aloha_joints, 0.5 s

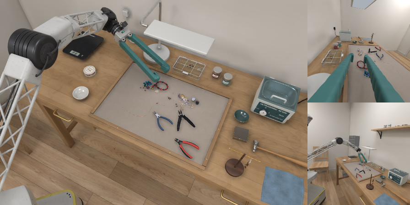R joints -50 55 62 -62 94 -58, 959 516 824, 50 -78 -38, -84 -54 0, 59. Torso joints 187. Camera 657 -294 1781, 18 54 -82, 95 -31 0
[-0.878, 0.962, 1.085, -1.087, 1.645, -1.018, 0.31, 0.187]

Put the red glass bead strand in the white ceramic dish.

[-0.880, 1.051, 1.126, -1.243, 1.702, -0.914, 0.10, 0.187]
